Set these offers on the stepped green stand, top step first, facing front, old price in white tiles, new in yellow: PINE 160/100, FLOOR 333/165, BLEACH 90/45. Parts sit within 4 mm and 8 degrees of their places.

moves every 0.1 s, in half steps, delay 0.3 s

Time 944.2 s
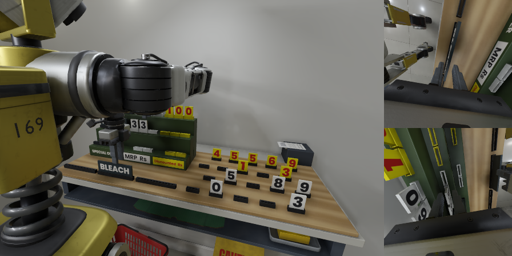C516 R451542454501600504473504404022e508498409 L433574408500600500527500596022e370489425

R590512439497498500500
R590512439
R590514439497500500500e570500419
R590516439
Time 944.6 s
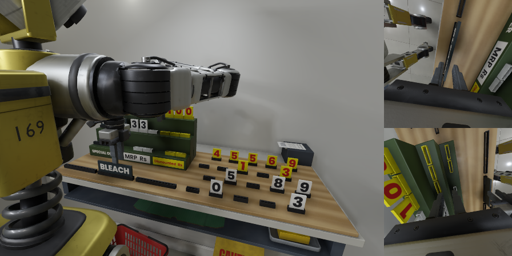C516 R470543441501600504473504404022e528500397 L433574408500600500527500596022e370489425

R588518440
R588518440
R588518440
R588518440497500500500
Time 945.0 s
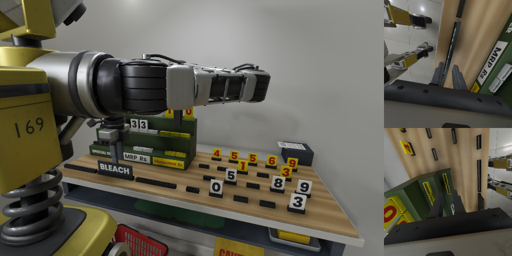C516 R490546428500600503473503404022e543501379 L433574408500600500527500596022e370489425

R588518440
R588520440
R588520440
R588520440
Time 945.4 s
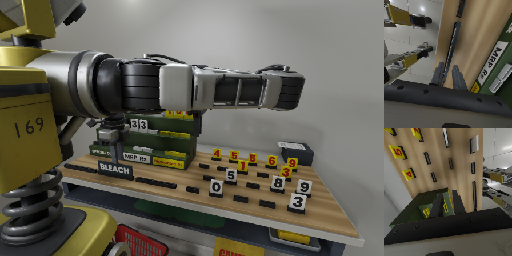C516 R509550415500600502473502404022e552502356 L433574407500600500527500596022e370489425

R588522443
R588524443497500500500
R588524440e484492427
R587524441
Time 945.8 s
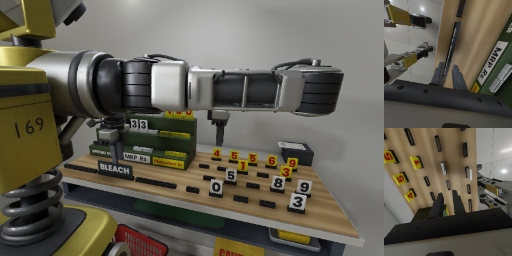C516 R528554402500600502473502404022e554500333 L433574408500600500527500596022e370489425

R587524441
R587526441
R587528441
R585530442
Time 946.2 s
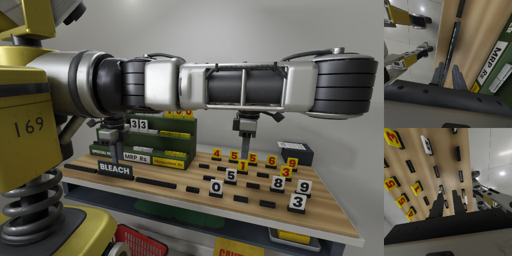C516 R547559389500600501473501404022e550498317 L433574408500600500527500596022e370489425

R584532444e490502479
R575536449
R563536456497500500500
R542530472
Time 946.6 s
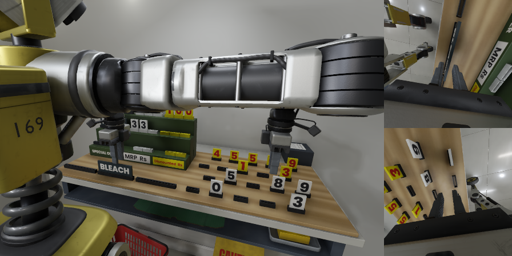C516 R566565376500600501473501404022e547495308 L433574408500600500527500596022e370489425

R521522487
R506512495
R502504499
hold
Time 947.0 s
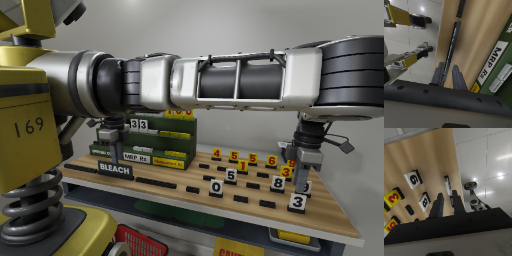C516 R579573367500600500473500404022e546496307 L433574407500600500527500596022e370489425

hold
hold
hold
R498500501
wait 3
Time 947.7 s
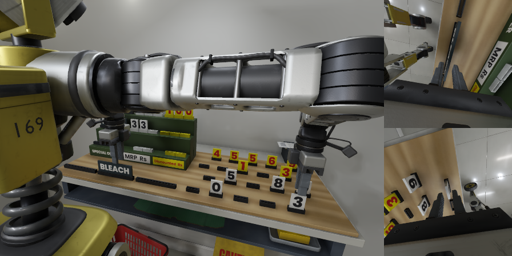C516 R580574366500600499473500404022e546496307 L433574408500600500527500596022e370489425

R500518500
R500532500
R500534500
R500526500
